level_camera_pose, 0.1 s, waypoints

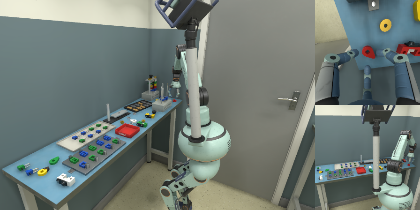R 180 542 1642, 0 100 0, -38 0 92, 49, tips 0 -33 147, 28 16 147, -28 16 147. Base. Camera 597, 1 36 93, 100 -3 0
R545635660500600500462500592049t500500500i500500500m500500500 B500500500

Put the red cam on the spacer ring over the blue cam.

R545636660500600501462499592048 B500499500
